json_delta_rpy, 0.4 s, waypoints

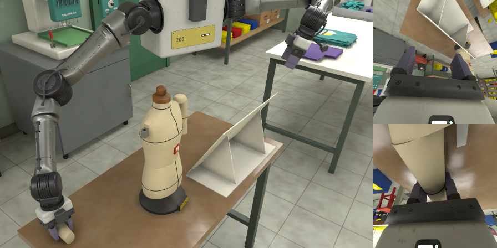R 340 -668 15, 15 4 -99, -24 97 0, 39. L 363 256 419, -21 -27 -94, 76 -65 2, 78. Base. Camera 1152 -762 877, -70 49 -53, 56 83 3

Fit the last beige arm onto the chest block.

{"right": {"position": {"x": -1.4, "y": 0.1, "z": 154.7}, "rotation": {"roll": 0.1, "pitch": 0.0, "yaw": 0.1}, "grip": 0.29}, "left": {"position": {"x": -0.1, "y": 0.4, "z": 0.1}, "rotation": {"roll": 0.0, "pitch": -0.1, "yaw": 0.0}}, "base": {"forward": 0.0, "left": 0.1, "turn_left": 0.0}}
